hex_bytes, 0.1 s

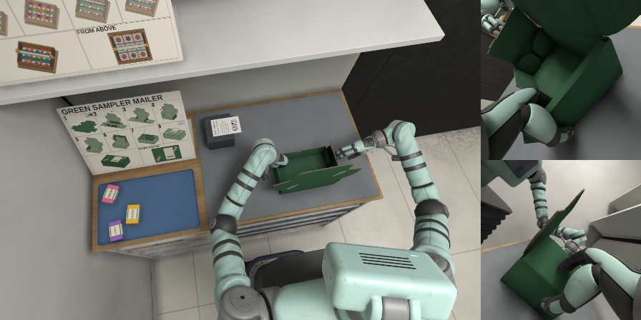R 393 954 403, -47 87 -14, -86 -49 -14, 54, tips 13 8 104, 17 74 105, 3 75 105. L 140 1036 395, -20 98 6, -96 -18 -21, 13, tips 13 -25 104, 17 -49 104, 3 -52 105. Base. Camera 1060, 0 93 38, 100 0 0

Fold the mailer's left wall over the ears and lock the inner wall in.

7FB87686D8008008007028008118008007ED8008007EE800800800800800800800E2F800800800800800800800800800800800800
